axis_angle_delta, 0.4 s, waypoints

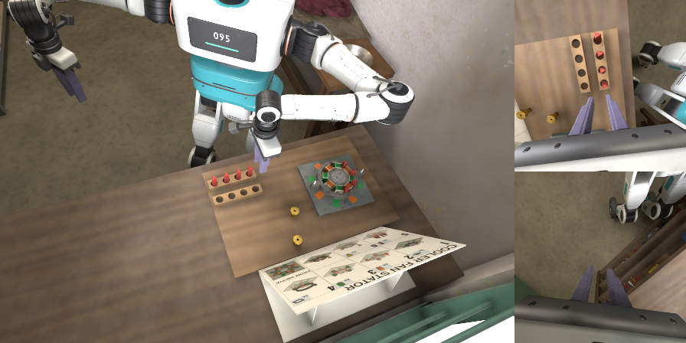R 359 -390 191, 0 0 -100, 28 96 0, 32. L 352 198 100, -1 1 -100, -80 -60 0, 30. Base. Camera 864 279 900, -51 -9 -85, -29 95 8

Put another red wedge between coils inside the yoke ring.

right position: 0.0 0.0 0.0; rotation: 0.99 0.13 0.06 0.1
left position: 0.3 -3.2 -0.4; rotation: -0.95 -0.24 0.18 0.7
base: 0.0 0.0 0.0
